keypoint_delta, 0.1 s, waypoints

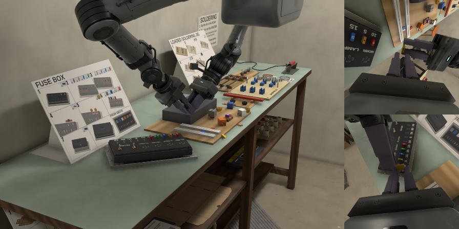R 64 514 1550, -58 71 -41, -58 0 81, 18. L 51 494 1512, 56 73 40, 58 -69 43, 14. Base. Camera 649, 0 33 95, 100 -1 0

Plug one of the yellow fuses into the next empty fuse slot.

R500500501497500503502500495 L493506522499503499498502498 B500500500
